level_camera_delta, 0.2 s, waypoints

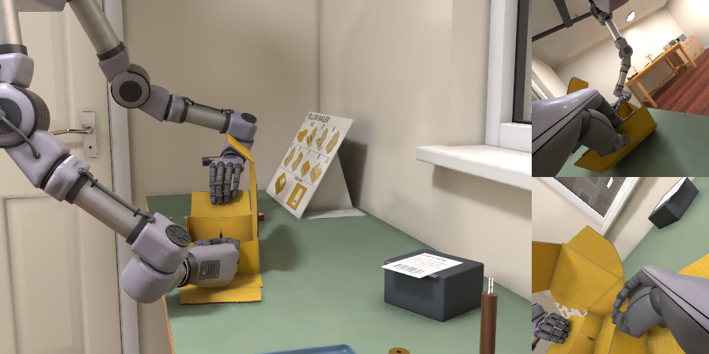R -94 316 1159, -4 3 100, 99 12 3, 0, tips 17 40 121, 21 54 121, 5 44 69, -11 40 61, -27 38 55. L -122 290 1461, -8 83 -55, 12 55 83, 0, tips 16 -38 124, 21 -52 126, 5 -50 125, -11 -48 121, -29 -50 109. Base. Camera 1180, 0 16 99, 100 1 0

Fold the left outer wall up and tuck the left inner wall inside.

R500501500500500501506t498490502i501508503m500500497r500500498l500500499 L500500500500500500500t501484494i499515494m500502499r500500500l499500500
